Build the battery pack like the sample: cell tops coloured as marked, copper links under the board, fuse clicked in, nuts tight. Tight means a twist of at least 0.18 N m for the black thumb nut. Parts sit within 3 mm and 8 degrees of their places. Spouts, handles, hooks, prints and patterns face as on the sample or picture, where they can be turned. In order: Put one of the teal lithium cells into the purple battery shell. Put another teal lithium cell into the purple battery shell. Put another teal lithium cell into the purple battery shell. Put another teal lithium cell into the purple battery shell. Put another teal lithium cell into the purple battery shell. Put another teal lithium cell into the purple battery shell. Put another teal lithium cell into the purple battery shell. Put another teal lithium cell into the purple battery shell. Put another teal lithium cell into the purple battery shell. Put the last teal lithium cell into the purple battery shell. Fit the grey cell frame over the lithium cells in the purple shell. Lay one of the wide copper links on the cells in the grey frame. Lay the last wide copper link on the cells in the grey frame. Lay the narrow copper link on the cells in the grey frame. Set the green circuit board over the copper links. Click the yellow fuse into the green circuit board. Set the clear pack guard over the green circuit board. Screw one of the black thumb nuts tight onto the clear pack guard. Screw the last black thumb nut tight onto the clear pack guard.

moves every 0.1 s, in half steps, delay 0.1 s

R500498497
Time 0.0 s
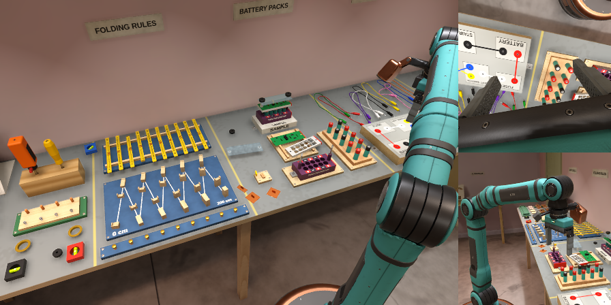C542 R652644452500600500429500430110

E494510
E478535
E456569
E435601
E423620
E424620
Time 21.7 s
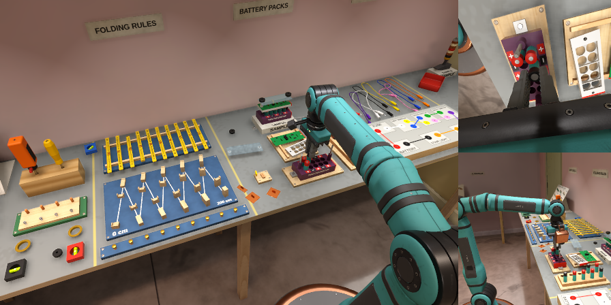C542 R568682443500600501465499594016

hold
hold
hold
R499498497500500500510
R499498497500500500507
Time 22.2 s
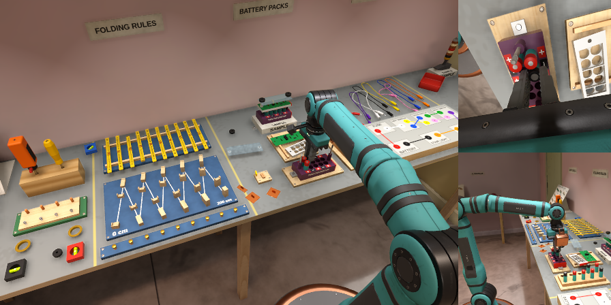C542 R568686443500600501465499594016

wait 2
R501496498
R501482498
R504466501
R517452513500506500500
R533448532500516500500
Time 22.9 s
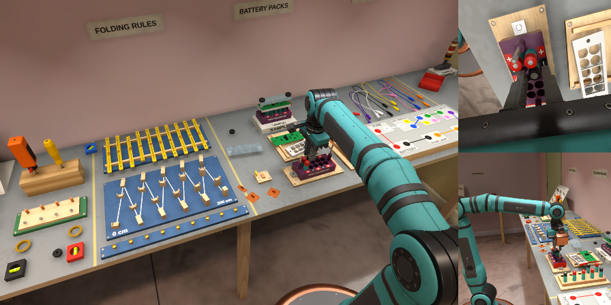C542 R568684443500600501465499594023

R560458562500534500500
R582472589500550500506
R599486605500562500500
R606492611498568500500
R607492612498568500500
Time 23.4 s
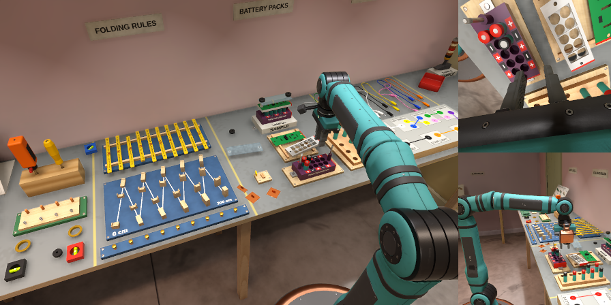C542 R580676457500600501490499599029

R605492611498568500500
R598498603500560500500
R584508587500548500500
R559522558502530499500
R533530530501516497500
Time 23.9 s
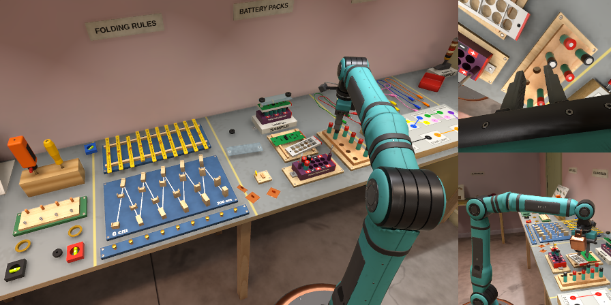C542 R602676480499600500535501594029

R511524511
R503510501
hold
hold
R500514496
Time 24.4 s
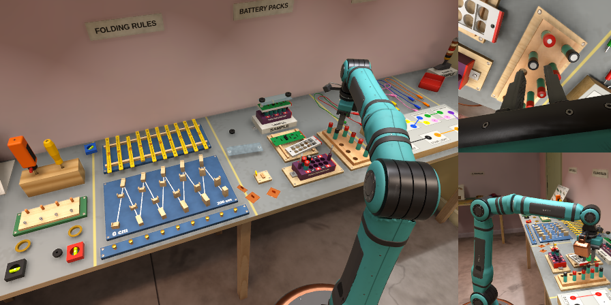C542 R606680484500600500542500591029

R500530496501500502500
R498538496
R499530498
R498516496
R501506497500498500480
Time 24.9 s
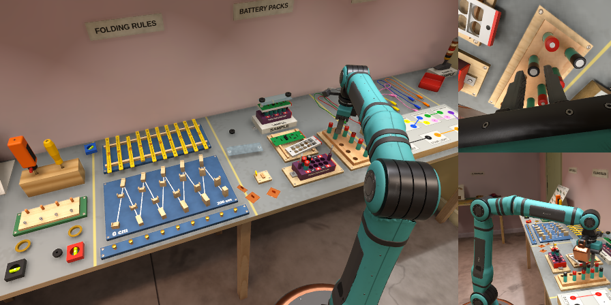C542 R606686484500600500542500591029

hold
hold
hold
R499494498
R499482498
R498464496
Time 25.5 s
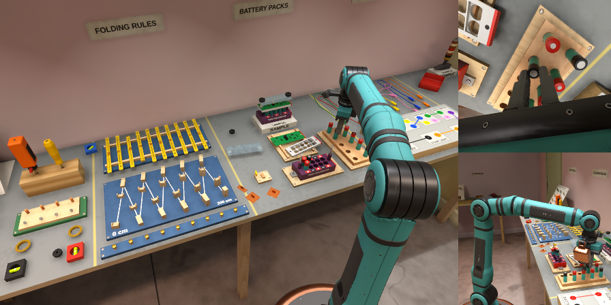C542 R606687484500600500541500591016

R497438493
R491422484
R470424457
R447438425
R426456398
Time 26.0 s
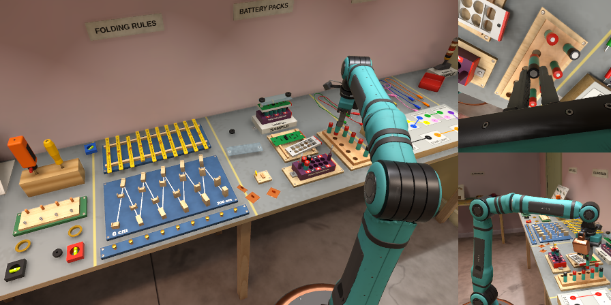C542 R604676482500600500541500591016

R416464382
R412472377
R410472376
R409474376
R413476379
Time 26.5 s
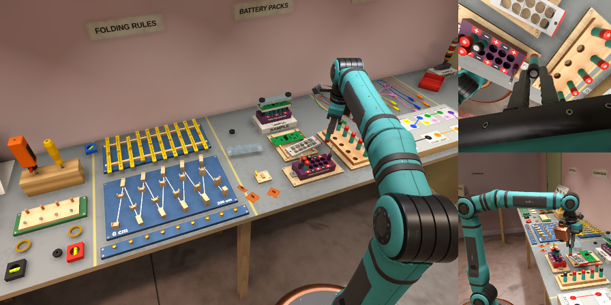C542 R587668459500600500541499591016

R424488394
R437506414
R460534446
R481556471
R494562492
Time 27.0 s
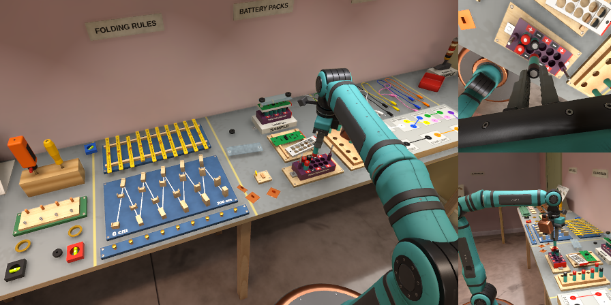C542 R572667438500600500541500591016

R501554497
R502532499
R501514497
hold
hold
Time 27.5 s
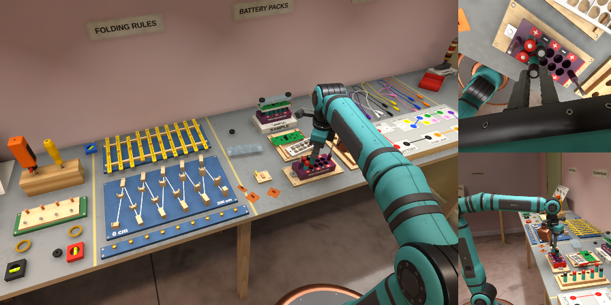C542 R571678438500600500541500591016

hold
R502502499
R502510499
R502520499
R501528497
R501534497
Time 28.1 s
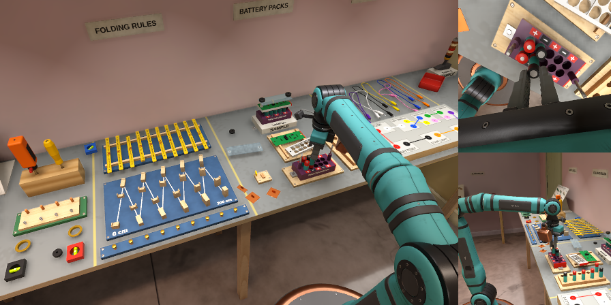C542 R571679438500600500541500591016

R501536497
R499526498
hold
hold
hold
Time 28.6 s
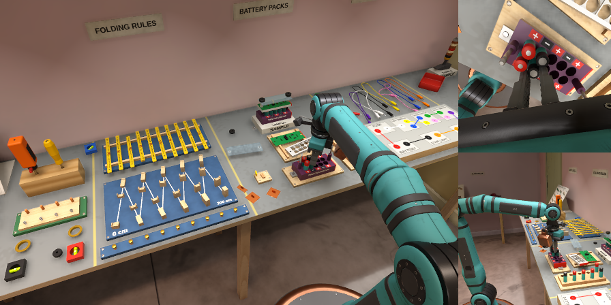C542 R571686438500600500541500591016

R501498497500500500510
R501498497500500500506
hold
hold
R502496499
R502482499
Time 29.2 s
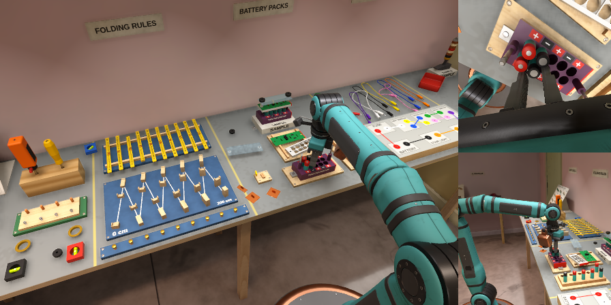C542 R571686438500600500541500591022

R502466499
R504440500
R516424506500496500500
R546426525502482499500
R581444545500466500507
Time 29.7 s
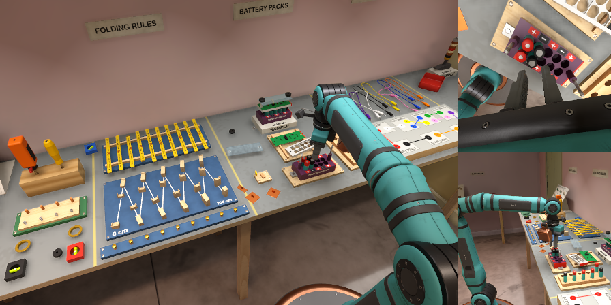C542 R573676438500600500540500592022

R610468562500452500500
R627486572500444500500
R633498576502440499500
R634506575502438498500
R634510576502438498500
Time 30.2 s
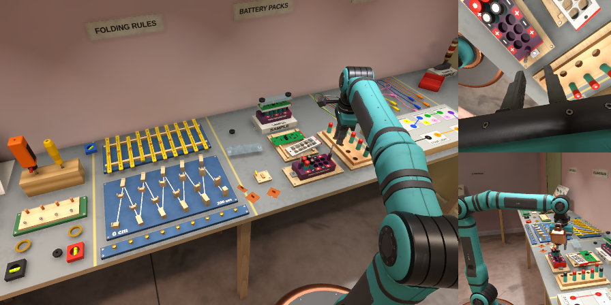C542 R596671452499600500505500600029

R632512573500440498500
R619520566500450498500
R598532554500462498500
R564540533502476499500
R533540515
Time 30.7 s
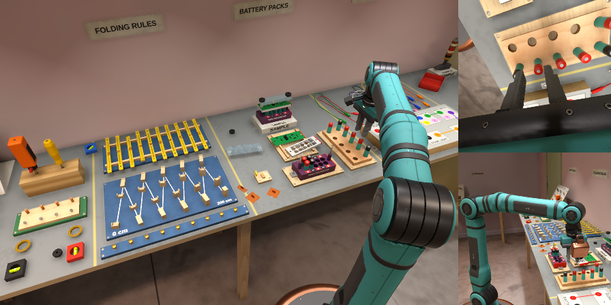C542 R620675467499600500468500595029

R509528503
hold
hold
hold
hold
R501514496
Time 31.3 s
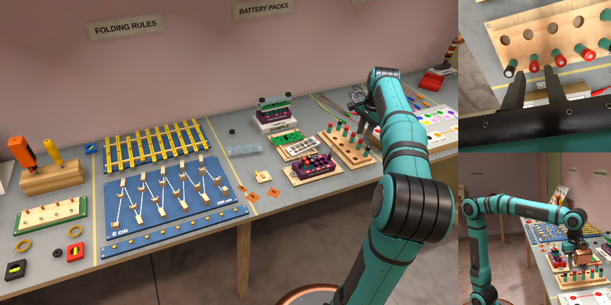C542 R623680468500600501465499594029

R500530496498500499500
R500538496
R499532497
hold
R501506498500500500480
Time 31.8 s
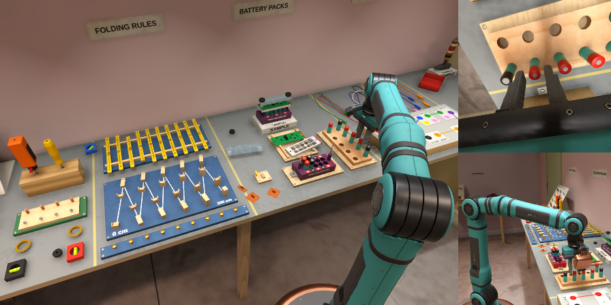C542 R623686468500600499465500594029

hold
hold
hold
R500494496
R500480496
R500460496
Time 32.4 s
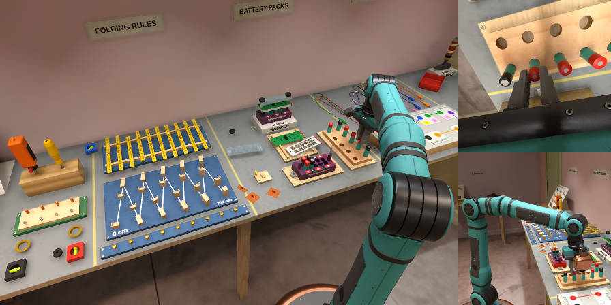C542 R623687468500600499465501594016

R493430495
R481408489
R446402474
R408412455
R377426442
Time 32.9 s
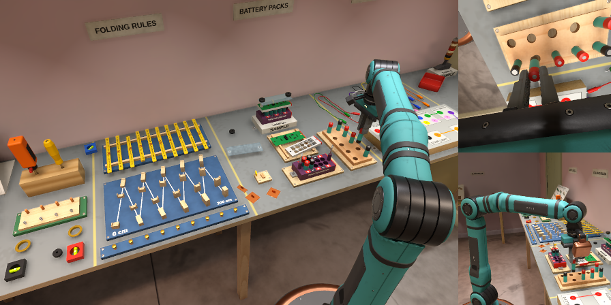C542 R618672466500600499465501594016

R364432435
R362438434
R364448435
R368470436
R375496441
